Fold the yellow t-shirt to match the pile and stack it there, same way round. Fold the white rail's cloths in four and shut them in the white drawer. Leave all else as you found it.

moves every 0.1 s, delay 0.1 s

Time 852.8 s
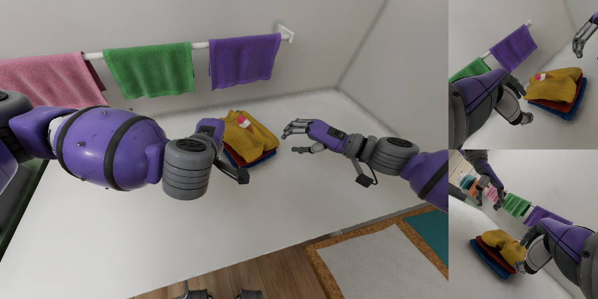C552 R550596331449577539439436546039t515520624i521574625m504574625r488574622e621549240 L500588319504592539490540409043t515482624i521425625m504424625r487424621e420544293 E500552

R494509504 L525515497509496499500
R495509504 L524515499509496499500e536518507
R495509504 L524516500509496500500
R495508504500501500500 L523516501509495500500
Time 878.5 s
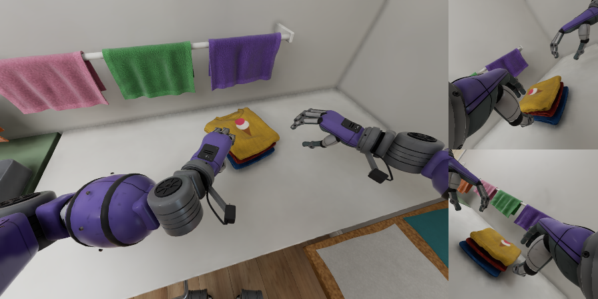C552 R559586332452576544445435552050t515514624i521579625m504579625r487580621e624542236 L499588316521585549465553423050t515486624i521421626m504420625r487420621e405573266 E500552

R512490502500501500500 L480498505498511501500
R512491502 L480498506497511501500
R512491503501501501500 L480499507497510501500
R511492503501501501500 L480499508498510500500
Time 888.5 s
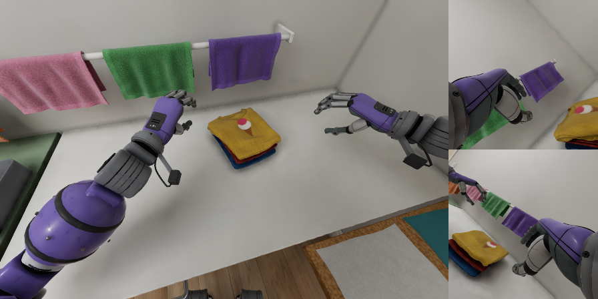C552 R571577336452574547447433552050t515514624i521579625m504579625r487580621e625537234 L477572336528558577480582446036t515479624i521428626m504427626r487427621e404587240 E500552

Le478474516
Le480473516
Le481473516
Le484473517
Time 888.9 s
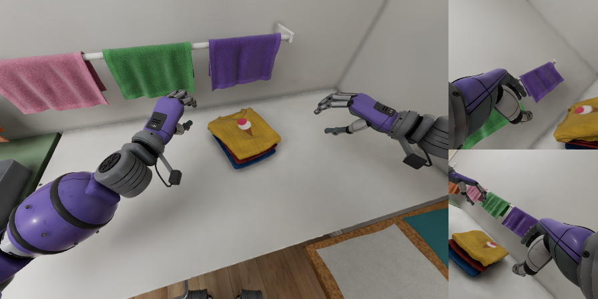C552 R571577336452574547447433552050t515514624i521579625m504579625r487580621e625537234 L477572336528558577480582446036t515479624i521428626m504427626r487427621e395576247 E500552

Le486473517
Le488473516
Rt500501500i500499500r500499500 Lt500501500i500499500r500499500e490474516
R498496503500502500500t500505500i500495500m500496500r500495500 L502497501501499499500m500499500
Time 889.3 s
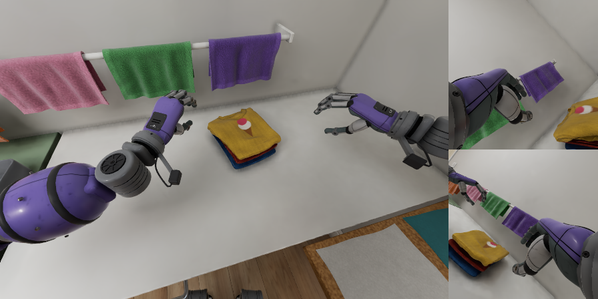C552 R571577336452574547447433552050t515514624i521579625m504579625r487580621e625537234 L477572336528558577480582446036t515479624i521428626m504427626r487427621e390565254 E500552

R496491507501503500500 L506494503503498499500
R494486510501503501500t500505500i500496500m500496500r500496500 L509491505504496500500
R492484512501504501500t500506499i500497500m500499500 L510489507504495500500
R491483515501505501500t500499500i501500500 L511488508505494499500
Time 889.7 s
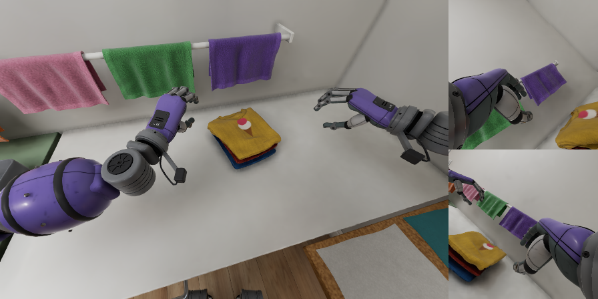C552 R569572340454573550450432554039t515520624i521573625m504575625r487574621e625537235 L480568338524554581484584449038t515479624i521427626m504427626r487426621e394567258 E500552

R490482516502505501500t500504499i500498500m500499500 L512488509506494499500
R490480518502506501500t501513498i500492499m500496500 L513488511507493499500
R489480519502506501500t500499500i500501500m500501500 L514487512507492499500
R487479521502506502500t500496501i500503500m500500501 L514486513507492499500e527512518
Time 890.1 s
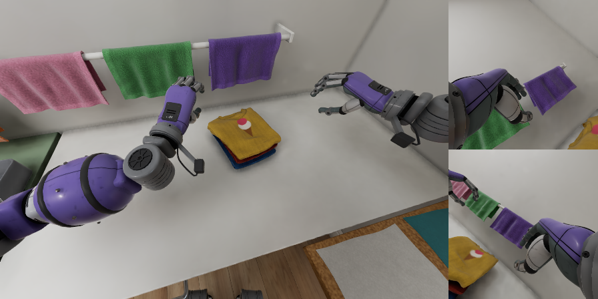C552 R564564347457572555456430556028t516528623i521569625m504573625r487574621e624538240 L485562343516545588490589456038t515479624i521427626m504426626r487426621e404574265 E500552

R487480522502507502500 L513486514507492499500e527509518
R486480523502507502500m500499500 L512487515508492499500e527508516
R486480523502507502500t500499500 L511489515507492499500
R487482523502506502500 L511490516507492499500
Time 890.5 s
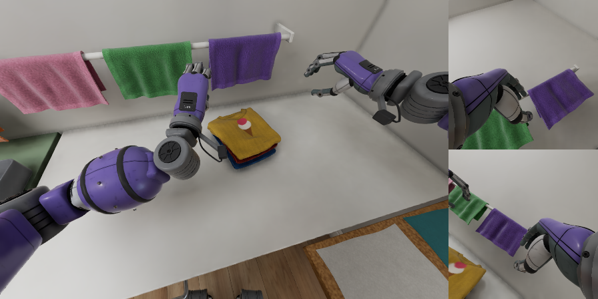C552 R558556357461569561463428558037t515521624i521574625m504573625r487574621e622532249 L490556350506536593496593465038t515479624i521427626m504426626r487426621e416578271 E500552

R486482524502506501500 L511490517508492499500
R486483525502507501500 L510490517508492499500
R486483525502508501500 L509490518507492500500
R486486525502508501500e484479526 L509490519506492500500e525497515
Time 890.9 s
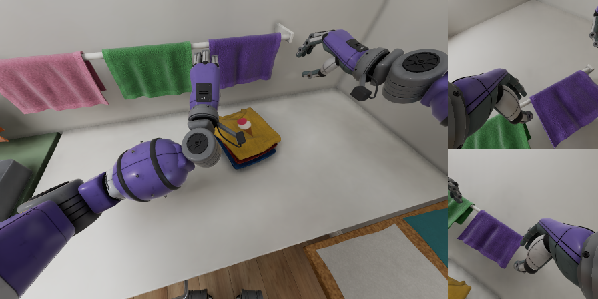C552 R554549367465567566469426559038t515521624i521574625m504573625r487574621e617523260 L494552356496526596501597474038t515479624i521427626m504426626r487426621e428580277 E500552

R486487525502508501500 L508491520506492501500e524495515
R486488525502507501500 L507493520506492501500e523495512
R486489524502507500500 L506494520506493501500
R487490522503507500500 L505494518505494501500
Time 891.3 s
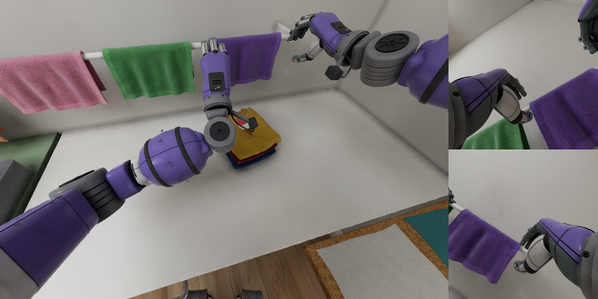C552 R548543378472564571477423560038t515521624i521574625m504573625r487574621e610516271 L497548365484517597502599483038t515479624i521427626m504426626r487426621e438577282 E500552

R489493519502506501500 L504496517504494501500e517492510
R490493518502505501500 L504496516504495500500e515489512
R491494516501505500500 L503497514504496500500e513490509
R493496512501504500500 L502498510502497501500
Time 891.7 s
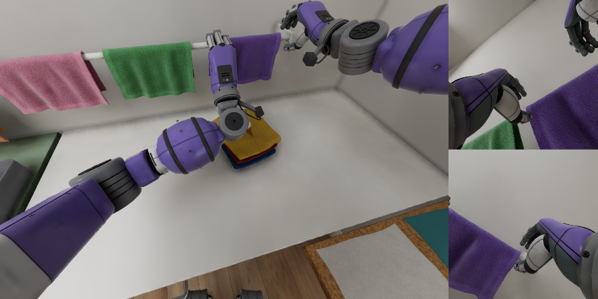C552 R544540386478562575483422560038t515521624i521574625m504573625r487574621e603514278 L498546372476511597503599490038t515479624i521427626m504426626r487426621e444574286 E500552

R496497506 L501498505501498500500
hold
hold
hold
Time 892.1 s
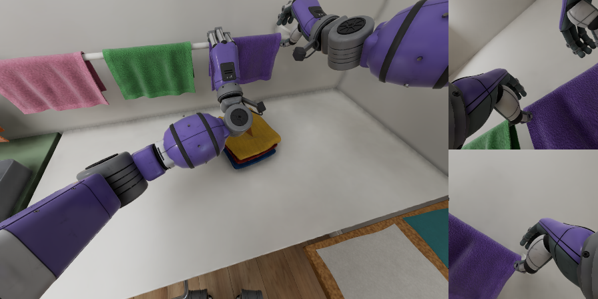C552 R542539388480562576484421560038t515521624i521574625m504573625r487574621e601514279 L498546374474509596503600491038t515479624i521427626m504426626r487426621e446573287 E500552

R500501501
R500502502 L499501503
R499503503 L498501505
R498504504 L498500505
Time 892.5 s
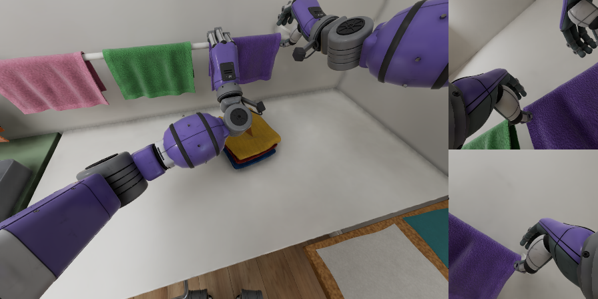C552 R542540389480562576484421560038t515521624i521574625m504573625r487574621e601515280 L498546375474509596503600491038t515479624i521427626m504426626r487426621e446573287 E500552

R498504505 L498500505
R498503505 L499501506500501501500
R499503505 L499501506
R499503504 L498500505
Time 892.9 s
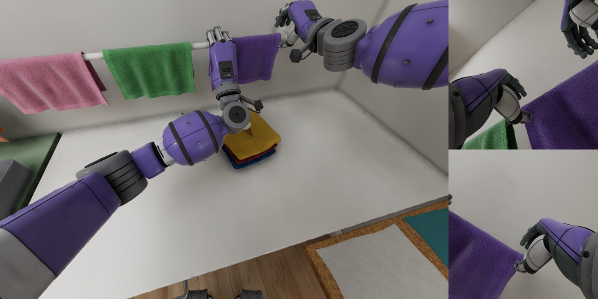C552 R541541391479562576484421560038t515521624i521574625m504573625r487574621e600516281 L497546377475509596502600491038t515479624i521427626m504426626r487426621e446572288 E500552

R499503504 L498500505
R499503504 L498500506
R498504505 L498500506
R498504505 L498501506
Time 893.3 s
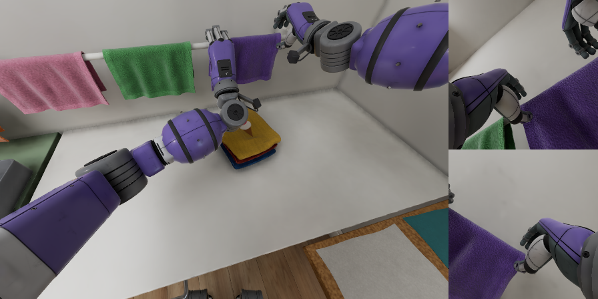C552 R541543393479562576484421559038t515521624i521574625m504573625r487574621e598517283 L496546380475509596502600491038t515479624i521427626m504426626r487426621e446571288 E500552

R499504504 L499501505
R499503504 L499500505
R499503505 L499500505
R499504505 L498501506
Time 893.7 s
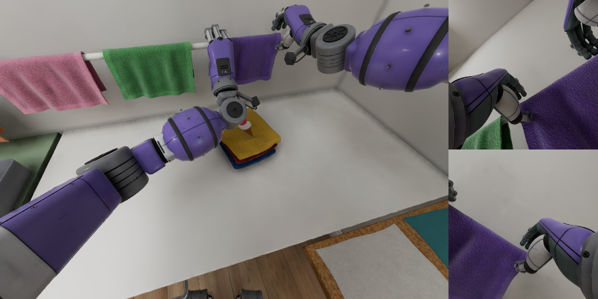C552 R540544395479562576484421559038t515521624i521574625m504573625r487574621e597519284 L496547382475509596502600491038t515479624i521427626m504426626r487426621e447571289 E500552

R499504504 L498501506
R499503504 L499501506
R499503504 L499500505
R499504505 L498500505
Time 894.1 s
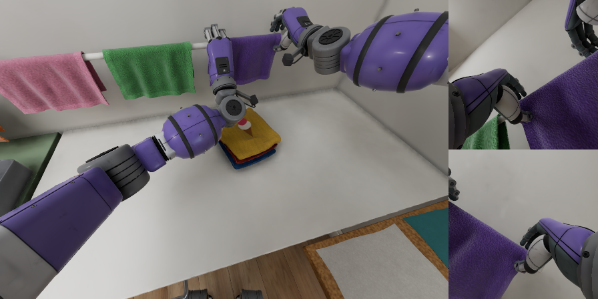C552 R540546397479562576484421560038t515521624i521574625m504573625r487574621e596520285 L495547385475509596502600491038t515479624i521427626m504426626r487426621e448570289 E500552

R499504505 L498500506
R499503504 L499500505
hold
R500501500
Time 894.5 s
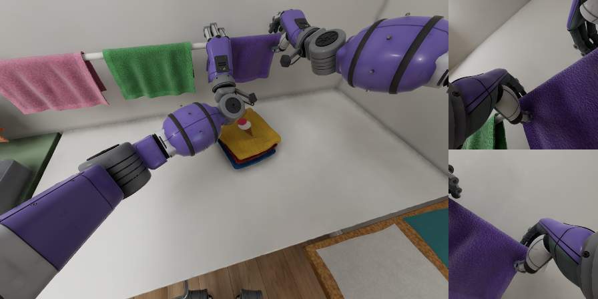C552 R540547398479562576484421559038t515521624i521574625m504573625r487574621e594522286 L495547386475509596502600491038t515479624i521427626m504426626r487426621e448569290 E500552

L500500500
hold
hold
hold
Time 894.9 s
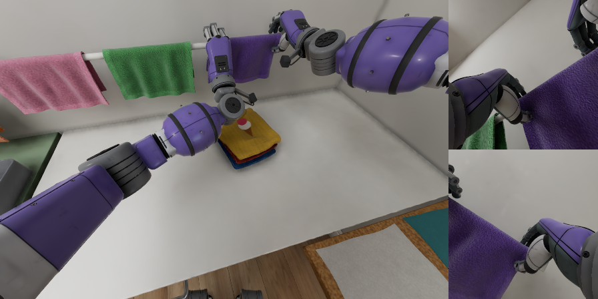C552 R540547398479562576484421559038t515521624i521574625m504573625r487574621e594522286 L495547386475509596502600491038t515479624i521427626m504426626r487426621e448569290 E500552

hold
hold
hold
hold
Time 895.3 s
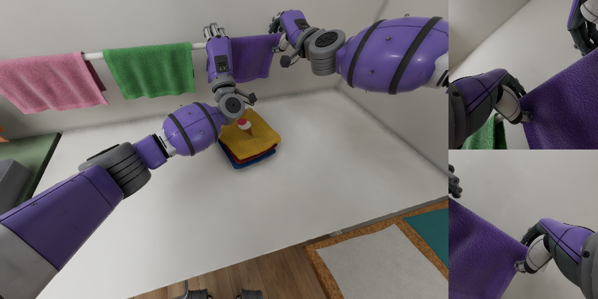C552 R540547398479562576484421559038t515521624i521574625m504573625r487574621e594522286 L495547386475509596502600491038t515479624i521427626m504426626r487426621e448569290 E500552

hold
hold
hold
hold
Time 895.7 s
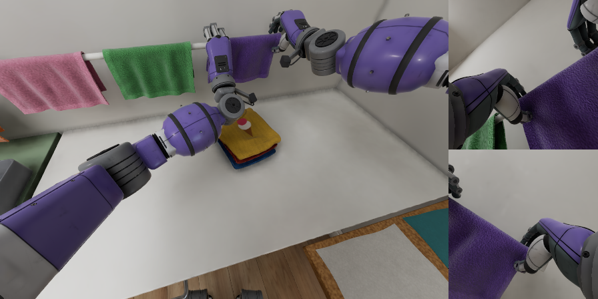C552 R540547398479562576484421559038t515521624i521574625m504573625r487574621e594522286 L495547386475509596502600491038t515479624i521427626m504426626r487426621e448569290 E500552

hold
hold
Rt500503500i500498500m500497500r500497500 Lt500497500i500504500m500504500r500503500
Rt500505500i500496500m500495500r500495500 Lt500495500i500506500m500506500r500505500
Rm500495500 Lt500495500i500506500m500506500
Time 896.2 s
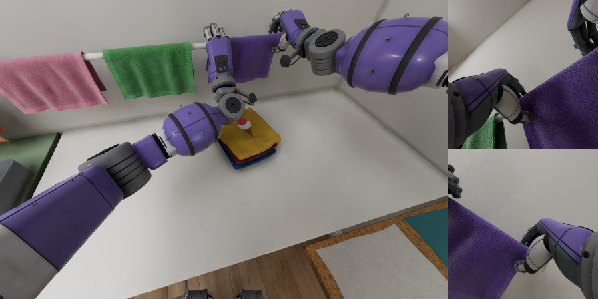C552 R540547398479562576484421559035t515522624i521573625m504572625r488573621e594522286 L495547386475509596502600491034t515478624i521429626m504429626r487428621e448569290 E500552

Rt500504500i500496500m500495500r500496500 Lt500496500i500506500m500506500r500505500
Rt500504500i500496500m500495500r500496500 Lt500496500i500506500m500506500r500505500
Rt500504500i500496500m500495500r500496500 Lt500496500i500506500m500506500r500505500
Rt500504500i500496500m500495500r500496500 Lt500496500i500507499m500507499r500505500
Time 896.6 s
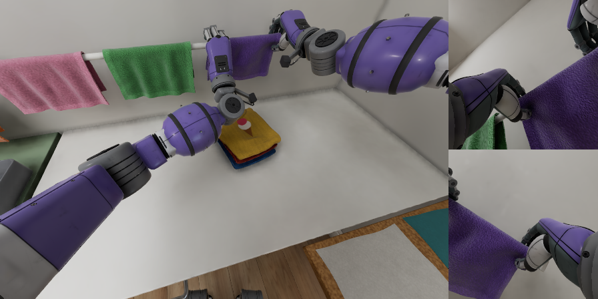C552 R540547398479562576484421559023t515528624i521567625m504565625r488566621e594522286 L495547386475509596502600491021t515472624i521436626m504436626r487435621e448569290 E500552

Rt500504500i500496500m500495500r500496500 Lt500495500i500508499m500507499r500505500
Rt500504500i500496500m500494499r500496500 L500502501500500500500t500495500i500508499m500507499r500505500
Rt500505500i500495500m500493499r500496500 Lt500494500i500503499m500502499r500505500
Rt500505500i500495500m500493499r500495500 Lt500497499i500504499m500504498r500506500
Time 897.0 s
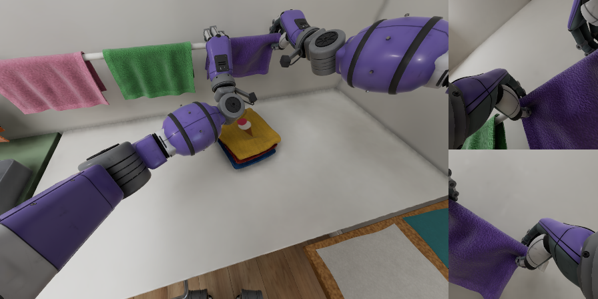C552 R540547398479561576484421559018t515530625i521564626m504563626r488562621e594522286 L495547387475508596502600492018t515471625i521438627m504438627r487439622e448569290 E500552

Rt500506500i500494500m500498499r500495500 Lt500492498i500508498m500506498r500509499
Rt500503499i500493499r500501500 L500502500t501488496i500511497m501507497r501503499
Ri500492499 Lt501485496i499512497m501508497r501505498
R500501500t500507498i500495498m500496498r500498499
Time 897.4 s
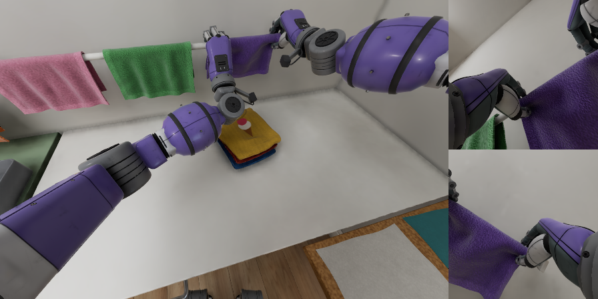C552 R540547398479562576484421559016t515531625i521562627m504563626r487561622e594522286 L494546387475508596502600492016t515470625i521439626m504438626r487441623e448569290 E500552

Rt500511497i499492497m500494498r500498499 Lr500504498
Rt501515496i499490497m500493498
Rt501516496
Ri500490497
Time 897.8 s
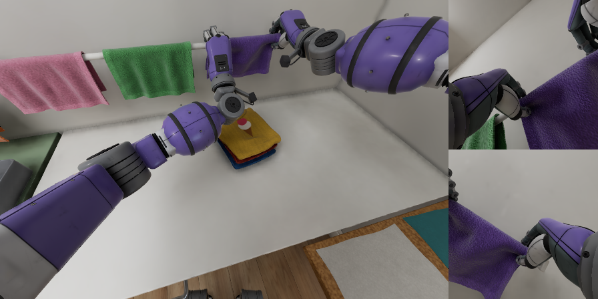C552 R539547398479562576484421559014t515533625i521562627m503562626r487561621e594522286 L494546387475508596502600492016t515470625i521439627m504438626r487441622e448569290 E500552

Lr501503499
hold
hold
hold
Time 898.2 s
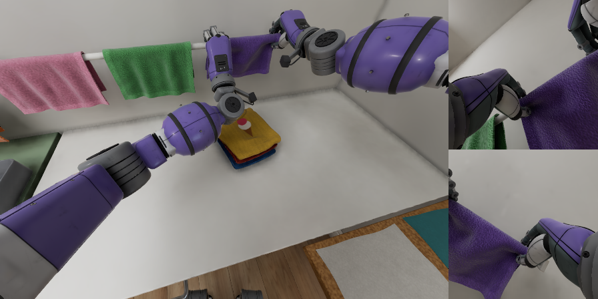C552 R540547398479562576484421560014t515533625i522562627m503562626r487561621e594522286 L494546387475508596502600492016t515470625i521439627m504438626r487441622e448569290 E500552

hold
hold
hold
hold
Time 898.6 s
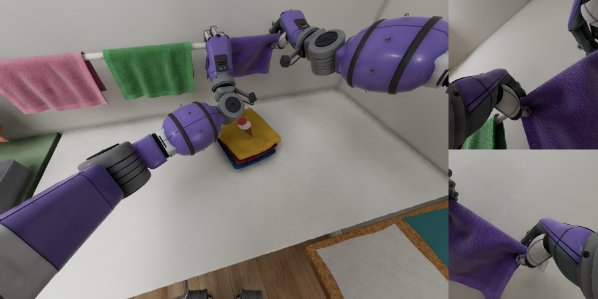C552 R540547398479562576484421560014t515533625i522562626m503562626r487561621e594522286 L494546387475508596502600492016t515470625i521439627m504438626r487441622e448569290 E500552

hold
hold
hold
hold
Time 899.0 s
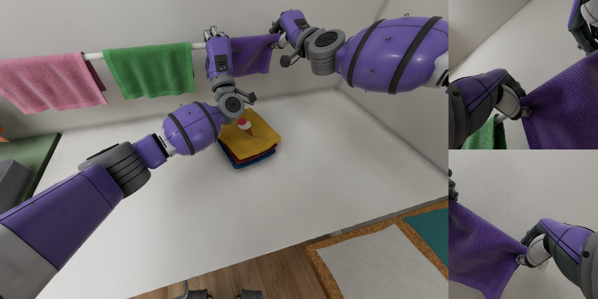C552 R540547398479562576484421560014t515533625i521562626m503562626r487561621e594522286 L494546387475508596502600492016t515470625i521439627m504438626r487441622e448569290 E500552

Rt501516495i499489496 Lt501485496i500511496
R500499499m501493497 L501502499
L501501498t501484495
R500498498
R501498497 L501500497
R501497497
L501499496
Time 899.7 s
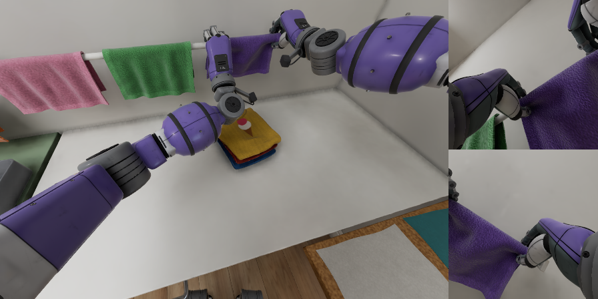C552 R540547398479562576484421560014t515533625i521562626m504562626r487561621e595521286 L494546386475509596502600491016t515470625i522439626m504438626r487441622e448569289 E500552

R501497496
R501496495 L502499495
Re502496498
R501495495 L502499494
R501495494
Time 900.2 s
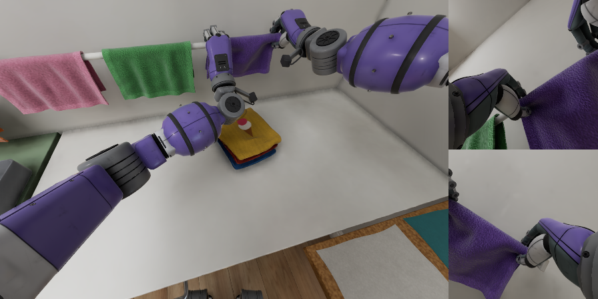C552 R540547398480562576484422560014t515533625i521562626m504562626r487561621e595521285 L495546386475509596502600491016t515470625i522439626m504438626r487441622e448569289 E500552

L502499493
R501494493
L503498492
R502493493
R502493492 L503498491
hold
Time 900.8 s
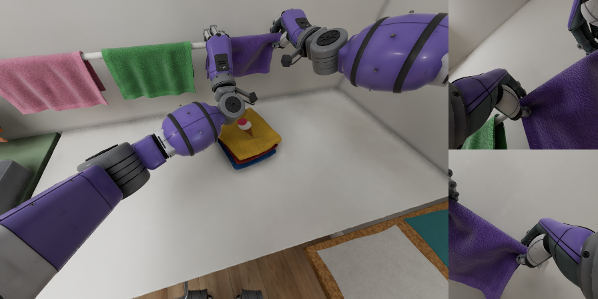C552 R540547397480562575484422560014t515534625i521563626m504563627r487562622e595520284 L495546385475509596502600491016t515470625i522439626m504438627r487441622e448569288 E500552

R502492491 L503498490
hold
R502491491 L503498489
Li499512496
R502491490 L504498489
L504498488
R503490490
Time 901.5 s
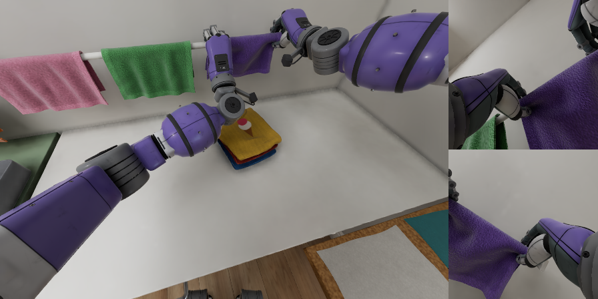C552 R540547396480563575484422560015t515534625i521564627m504563627r487562622e596520284 L495546384475509596502600491018t515471625i522438627m504438627r487441623e447569288 E500552

R503490489 L504497488
R503490489 L504498488
R503489489 L504498488
Ri499485496 L504498489
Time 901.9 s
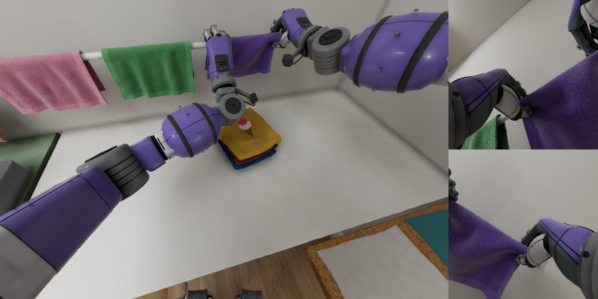C552 R540546396479562575484422560017t515533625i521566627m504565628r487563622e596519284 L495546383475509596502600491019t515472625i522438627m504438627r487442622e447570288 E500552

R503492491 Lt501485496i499511496
R502497496 L500500498t501489497
R500502501500500500500 L499501502t501491497i499506498r500501500
R499502501 L500501501
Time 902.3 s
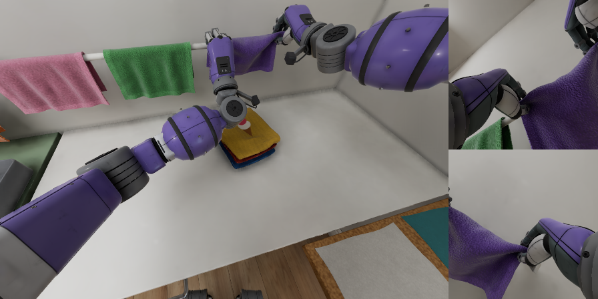C552 R541543394479561576484421559003t515539624i521557625m504558625r487560621e598519284 L496546382475509596502600491004t515463623i521444625m504444624r488444621e447571289 E500552

L500501499
R499501501 Lr500501500
R499501500 L500500500t501491497
R500501500 L500500499
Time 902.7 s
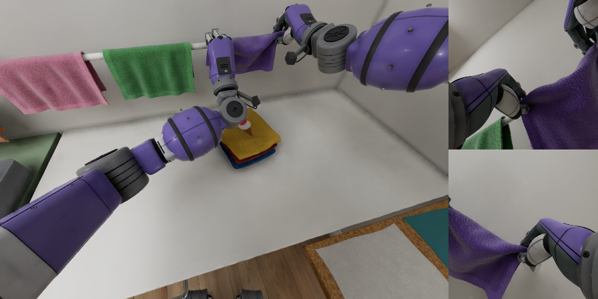C552 R541543394479561576484421559003t515539623i521557625m504559625r487560621e598518283 L496546381475509596502600491004t515463623i521445625m504444624r488446621e447571288 E500552

R500500500 L500500498m500503499r500501500
R500500500
R500500500 L501499499
Lr500501500e499498502
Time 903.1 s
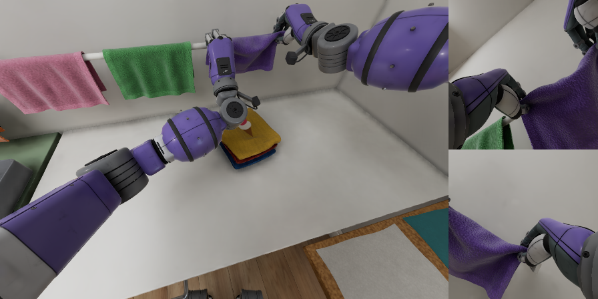C552 R541543394479561576484421559003t515539623i521557625m504558625r487560621e598518283 L496546381475509596502600491004t515463623i521445625m504445624r488446621e447571288 E500552

hold
R500500500
L500501500r500501500
hold
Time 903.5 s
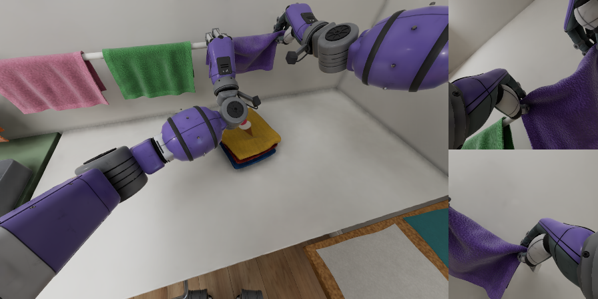C552 R541543393479561576484421559003t515539623i521557625m504558625r487560621e598518283 L496545380475509596502600491004t515463623i521445625m504445624r488448621e446571289 E500552

hold
L500500500r500501499
hold
Lr500501500
hold
R500500500t501513495i500492497m500496499r500499500 Lt502487496i500509497m500503499
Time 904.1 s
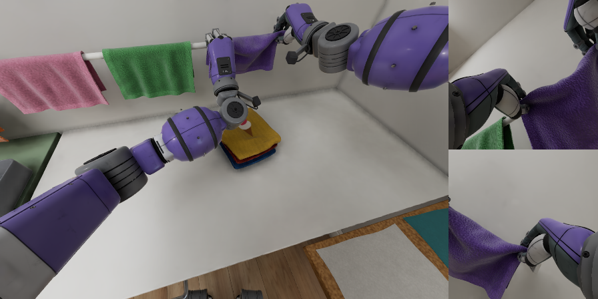C552 R541543393479561576484421559003t515539623i521557625m504558625r487560621e598518283 L496545380475509596502600491004t515463623i521445625m504445624r488449621e446571289 E500552

R501498498t502518493i499488496m500494498 L500498499499500500500t502482493i500512495m500505498r500502499
R501497496t502519492i499488495r500498500 L501497497497500499500t502481493
R502495494e503493497 L501496496496500499500i499513495m500505498
R502495493t502520492i500488495m501494498 L501495496495500499500t502481493
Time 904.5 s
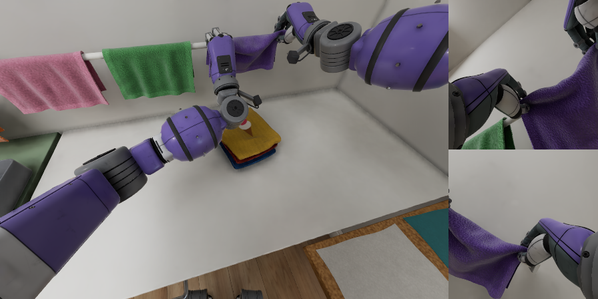C552 R541541391479561576484421559002t515540623i520557625m504558625r487558621e599516282 L497544379475513596503599487002t515462623i522445625m504445624r488450620e446571288 E500552

R502494493r500498500 L500493496495500499500t502481492m500506498
R502494492 L501493495495500498500t502480492i498513495
R502494491i499487495m500493497 L501494495494500498500
R502493491r501498500 L502493494494500498500i498514495
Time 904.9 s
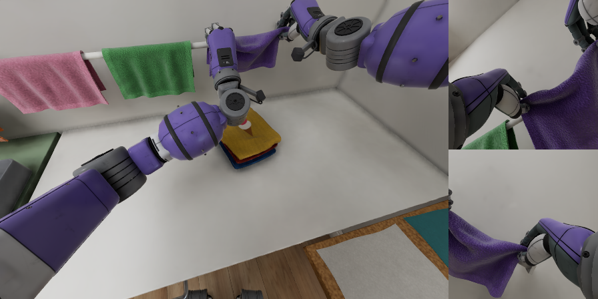C552 R542539388479561576484421559002t516540623i522557625m504558625r487556621e602514279 L497542377475521595505598480002t515463623i522445625m504446625r488450620e446571288 E500552

R503492491 L502491493493500498500t502479492m501506498
R503492490499500500500 L502490493493499498500
R503491490r500499499 L502489492493499498500i498514494
R503490490499500500500 L503489491493500498500t503477491m500506497e502494503
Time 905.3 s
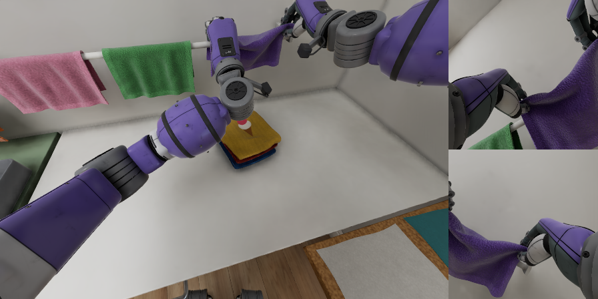C552 R544535384480562576484422560002t516540623i522557625m504558625r488554620e604512276 L498538373476532592508595469002t514463624i520446625m504447625r488450620e447570289 E500552

R503491490 L503488490492500498500t503477491
R502491489499500499500 L502488490492500499500
R503493489498500499500 L503489490492500498500i501515494
R503493488 L503488489493500498500
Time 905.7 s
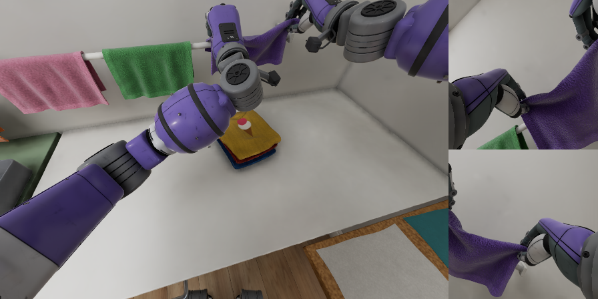C552 R545532379480564575484423562002t516540623i522557625m504558625r488554620e607508272 L499533369477543587511590458002t515464624i521446625m504447625r488451620e449568290 E500552

R502494488499499500500 L503489488493500498500
R503495489499499500500 L503492489493500498500
R503497489498500500500 L503493488492500498500
R503497488 L503495488493500498500
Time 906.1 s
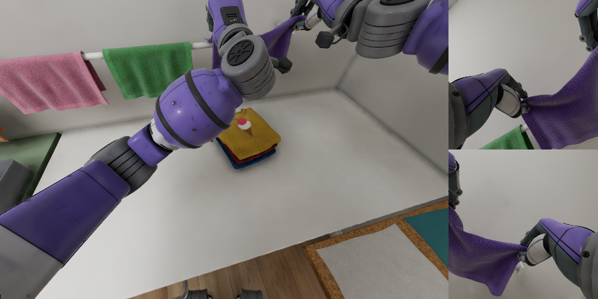C552 R546530375480565574483424563002t516540624i522557625m504558625r488554620e609507268 L500531364478552583513586450002t515464624i523447625m504447625r488451620e452567291 E500552

R503497488e507502491 L503495488493500498500
R503497489499500499500e508505491 L504495488493500498500
R503498490e506502492 L504496488494500499500
R503498491e506502492 L503497489495500499500
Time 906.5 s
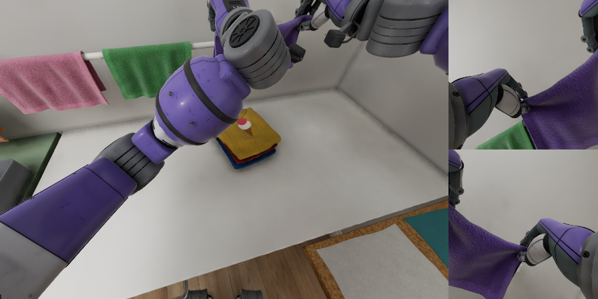C552 R547529369481566573483425563002t516540624i522557625m504558625r488554620e612507264 L502529358480561577515579441002t515464624i523447625m504447624r488451620e456565292 E500552

R502498491499500500500e506505493 L502498490495500499500m501506498
R502499492e505505494 L502498490495499499500
R502500493 L503499491496499499500
R502499494 L503499493496500499500
